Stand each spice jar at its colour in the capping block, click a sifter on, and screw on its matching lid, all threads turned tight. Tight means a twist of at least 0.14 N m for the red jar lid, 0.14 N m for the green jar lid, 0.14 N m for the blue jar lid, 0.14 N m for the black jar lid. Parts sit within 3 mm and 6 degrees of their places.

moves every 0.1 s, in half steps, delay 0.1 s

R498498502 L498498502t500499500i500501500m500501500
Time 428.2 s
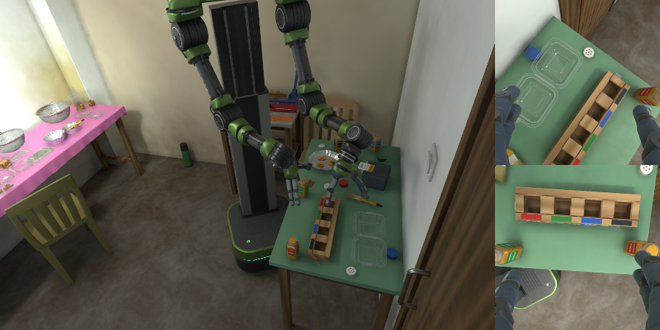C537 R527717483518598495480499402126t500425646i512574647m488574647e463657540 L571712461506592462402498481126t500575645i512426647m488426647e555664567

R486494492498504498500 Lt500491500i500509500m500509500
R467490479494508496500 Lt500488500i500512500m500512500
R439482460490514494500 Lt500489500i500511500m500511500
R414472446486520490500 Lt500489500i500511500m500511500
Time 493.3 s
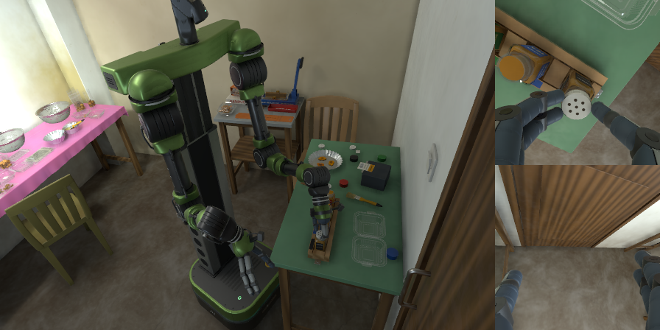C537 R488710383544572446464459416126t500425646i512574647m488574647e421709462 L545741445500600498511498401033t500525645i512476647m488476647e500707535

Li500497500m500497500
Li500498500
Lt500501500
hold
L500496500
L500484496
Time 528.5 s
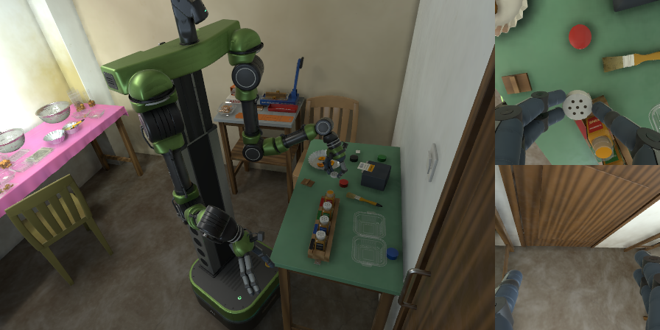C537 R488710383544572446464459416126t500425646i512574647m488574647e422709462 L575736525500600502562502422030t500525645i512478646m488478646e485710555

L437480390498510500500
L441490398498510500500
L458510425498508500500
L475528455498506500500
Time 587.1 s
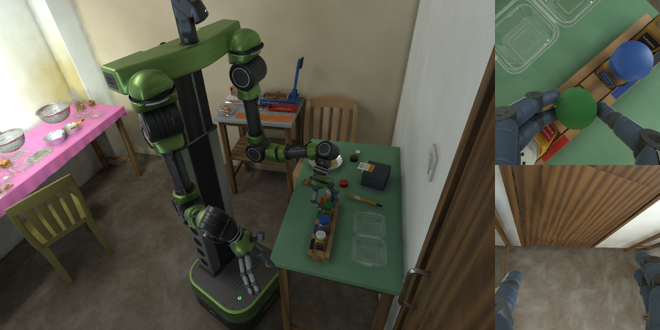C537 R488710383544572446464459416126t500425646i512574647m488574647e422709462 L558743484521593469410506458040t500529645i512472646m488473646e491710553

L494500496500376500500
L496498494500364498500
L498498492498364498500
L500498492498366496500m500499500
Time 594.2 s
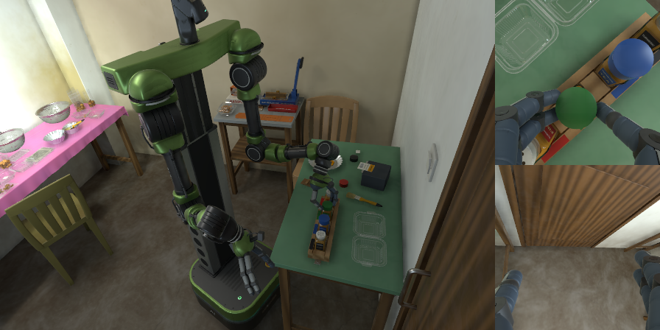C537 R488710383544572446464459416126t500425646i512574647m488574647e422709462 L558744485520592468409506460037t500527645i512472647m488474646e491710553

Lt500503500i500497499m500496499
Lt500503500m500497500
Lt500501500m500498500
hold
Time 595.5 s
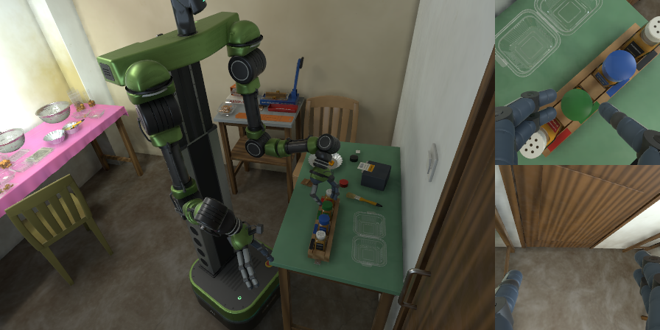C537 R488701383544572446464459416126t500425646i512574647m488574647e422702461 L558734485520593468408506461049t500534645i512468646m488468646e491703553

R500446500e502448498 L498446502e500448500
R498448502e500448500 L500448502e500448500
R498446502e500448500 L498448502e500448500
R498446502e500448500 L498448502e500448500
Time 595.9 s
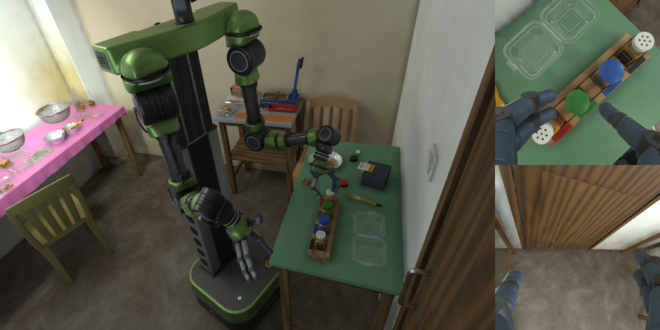C537 R488690383544572446464459416126t500425646i512574647m488574647e422691461 L558723484520593468408506461049t500534646i512468646m488468646e491691553

R498448502e500448500 L498448502e500448500
R498448502e500448500 L500448502e500448500
R498448502e500448500 L500448500e502448500
R498448502e500448500 L500448500e500448500
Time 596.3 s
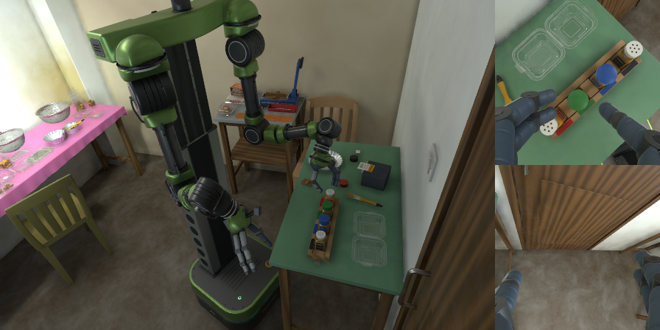C537 R488682383544572446464459416126t500425646i512574647m488574647e422684461 L558716485520593468408506461049t500534646i512468646m488468646e491685553

R500450502e500448500 L498450500e500448500
R500458502e498448504 L498458502e498448502
R498470502e498460506 L498470502e498460502
hold
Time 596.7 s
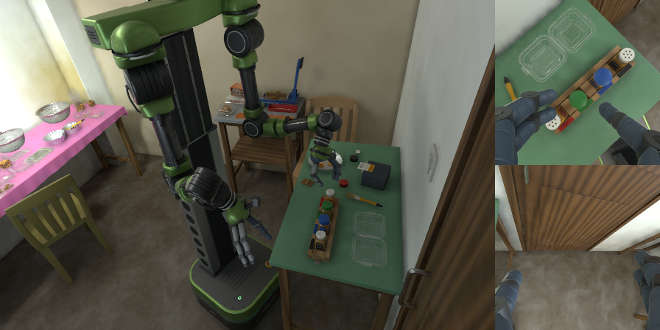C537 R488674383544572446464459416126t500425646i512574647m488574647e422675461 L558708484520593468408506461049t500534646i512468646m488468646e491676553

hold
hold
hold
L507512518500486500500
L517528536500470500500
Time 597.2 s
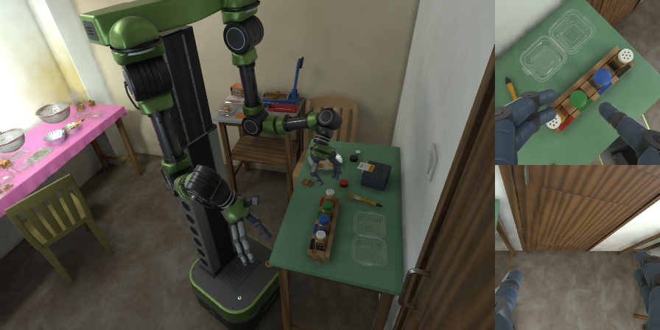C537 R488673383544572446464459416126t500425646i512574647m488574647e421672462 L558707484520593468408506461049t500534646i512468646m488468646e491673553

L526544553500454502500
L532552563500444502500
L536556567500438504500
L536558569500436504500
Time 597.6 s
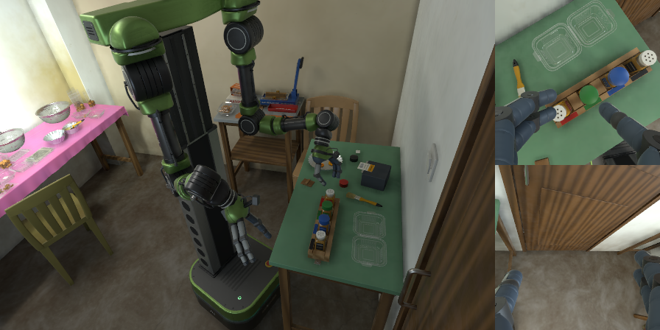C537 R488673383544572446464459416126t500425646i512574647m488574647e421672462 L562713492526593473419505441049t500534646i512468646m488468646e486673556

L538558569500436502500
L538558569500438502500
L538558569500438502500
L536558569500438502500
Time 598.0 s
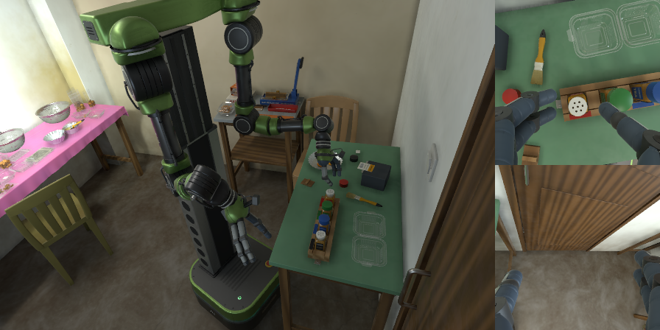C537 R488673383544572446464459416126t500425646i512574647m488574647e422672462 L569723504532594484447504416049t500534646i512468646m488468646e480672557

L538558569500436502500
L538558569498436502500
L538558567498436502500
L538558567498438500500
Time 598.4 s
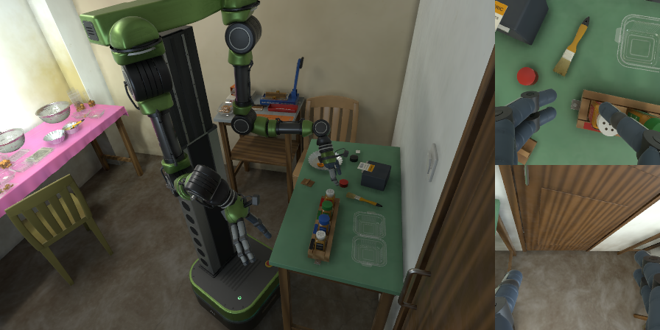C537 R488673383544572446464459416126t500425646i512574647m488574647e422672462 L576734516533594496482502402049t500534646i512468646m488468646e478672557

L538558569498438500500
L538558569498438500500
L538558569498436502500
L538556567498438500500
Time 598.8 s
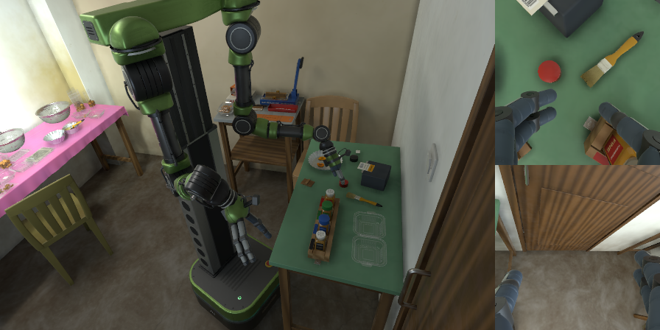C537 R488673383544572446464459416126t500425646i512574647m488574647e422672462 L584746529531595508524501403049t500534646i512468646m488468646e480672556

L534550559498446500500
L527540547498456500500
L517524530500472500500
hold
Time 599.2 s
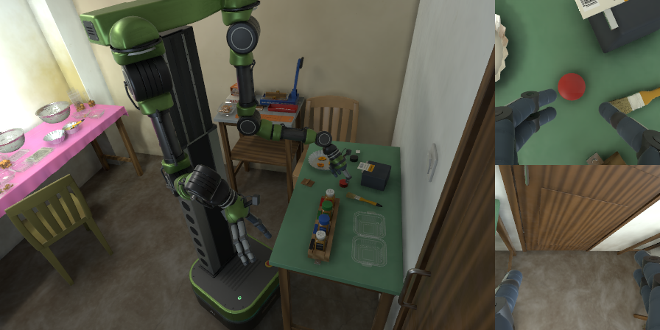C537 R488673383544572446464459416126t500425646i512574647m488574647e422672462 L589754538527595515550500414049t500534646i512468646m488468646e484673555

hold
hold
hold
hold
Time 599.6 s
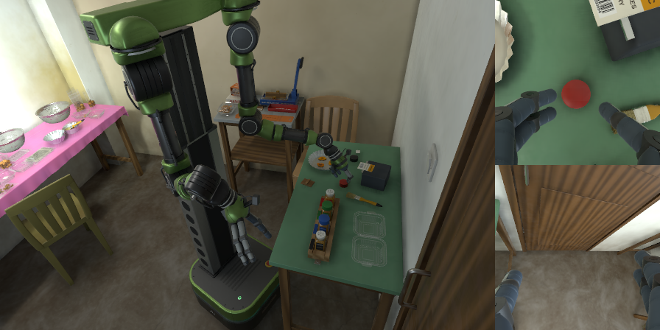C537 R488673383544572446464459416126t500425646i512574647m488574647e422672462 L590755540526595517555500417049t500534646i512468646m488468646e485673555

L500498500
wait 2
L504520504t500501500i500498501m500498501
L508542508
L512556510i500498500
L512554510t500501500m500499500
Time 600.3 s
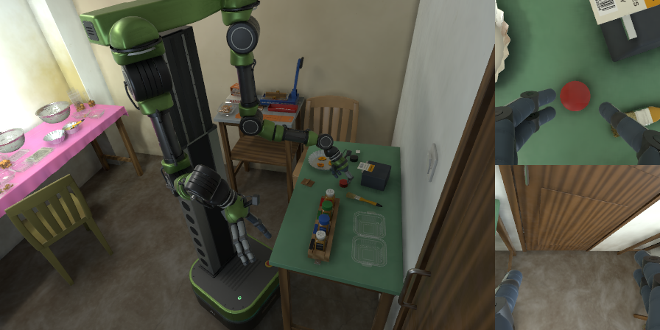C537 R488673383544572446464459416126t500425646i512574647m488574647e422672462 L591759541526595517555500417051t500534646i512466647m488467647e488673554

L508536506
hold
hold
hold
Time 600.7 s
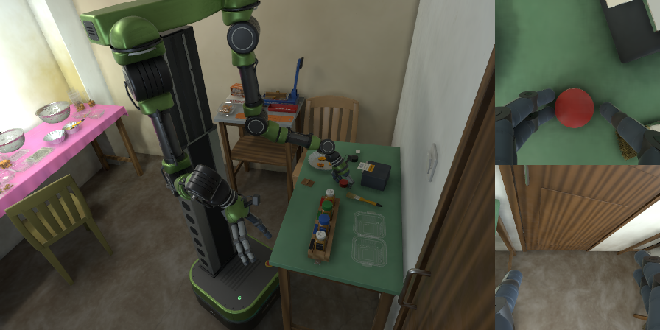C537 R488673383544572446464459416126t500425646i512574647m488574647e422672462 L593765541526595517555500417052t500535646i512466646m488466647e492673554

hold
L498500502498500500500t500496500i500504500m500504500
Lt500495500i500505500m500505500
Lt500495500
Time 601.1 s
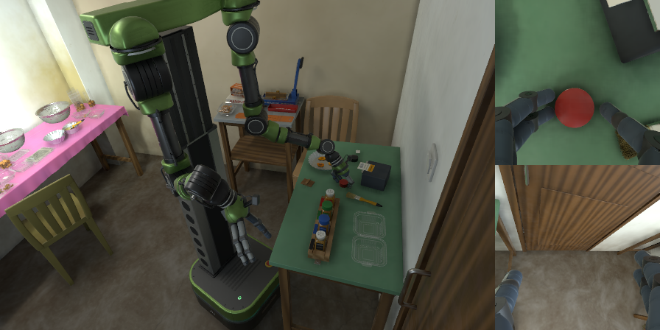C537 R488673383544572446464459416126t500425646i512574647m488574647e421672462 L592765541526595517555500417051t500534646i512466646m488466647e492673554

Lt500495500i500505500m500505500
L500500500t500495500i500505500m500505500
Lt500495500i500505500m500505500
Lt500498500i500501500m500505500
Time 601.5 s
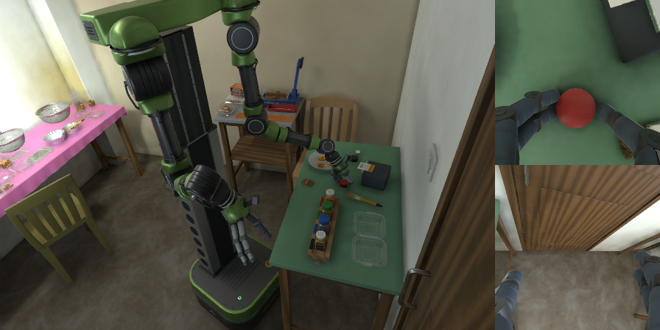C537 R488673383544572446464459416126t500425646i512574647m488574647e422672462 L592765542526595517555500417040t500528646i512472647m488470647e492673554

Lt500500499m500505500
Lt500495499i500503499m500503499
Lt500491497i500507498m500506498
L498496500t500487497i500509498m500508498
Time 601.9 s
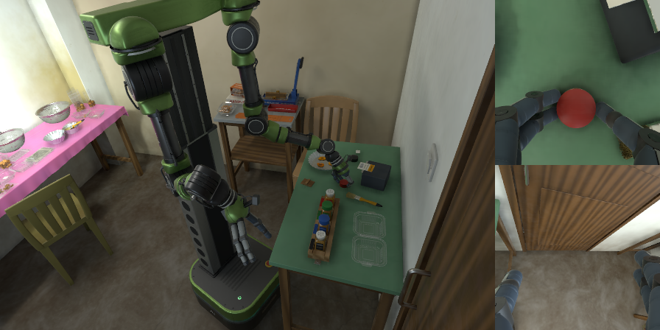C537 R488673383544572446464459416126t500425646i512574647m488574647e422672462 L592765541526595517555500417039t500528645i512472647m488472647e492673554

L498476500t500490497i500508498m500507498
L496452496t500493499i500507499m500506499
L483426480
L465414461
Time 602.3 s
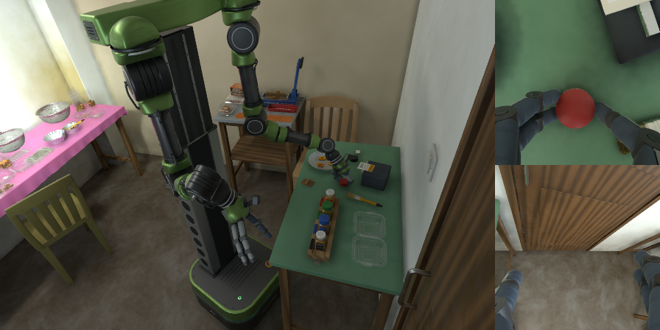C537 R488673383544572446464459416126t500425646i512574647m488574647e422672462 L592762541526595517555500417036t500526645i512473646m488472646e490673554

L446414438t500492498i500506499
L436420422t500491497i500507498
L430426414t500490497i500508498m500507498
L427430412t500489497i500509498m500508498
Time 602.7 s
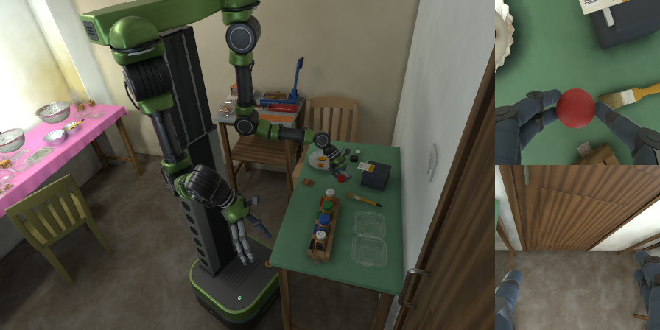C537 R488673383544572446464459416126t500425646i512574647m488574647e422672462 L585748532526595517555500417037t500526645i512473647m488472647e480672556

L427430410m500509498
L429430410500502500500
L429430410
L427438412
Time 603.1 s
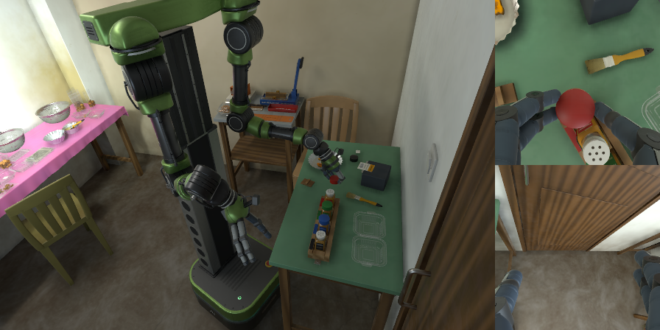C537 R488673383544572446464459416126t500425646i512574647m488574647e422672462 L573735516526595517555500416036t500526645i512473647m488472646e473671562

L432466416
L438500424
L456532447
L477546471t500492498i500508498m500507498
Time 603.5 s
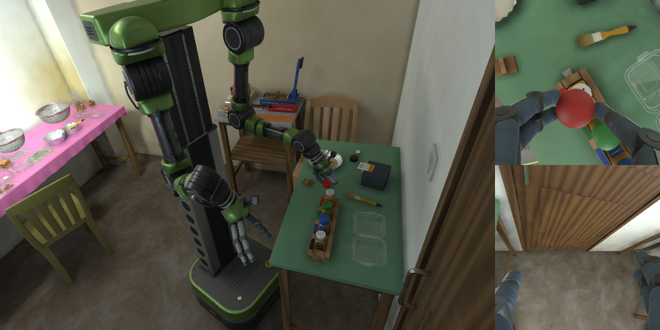C537 R488673383544572446464459416126t500425646i512574647m488574647e422672462 L560729500527595517555500416036t500526645i512473647m488472646e477671567

L492536490t500493499i500507499m500506499
hold
L498504502
hold
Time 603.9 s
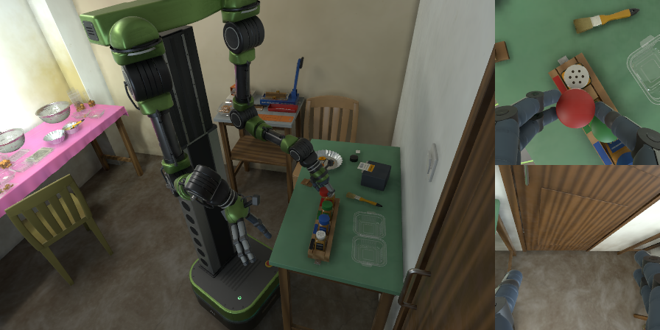C537 R488673383544572446464459416126t500425646i512574647m488574647e422672462 L559735497526595517555500416037t500526645i512473647m488472646e477671567

hold
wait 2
L514502512500496500500
L529504523500492500500
L541508529500490500500
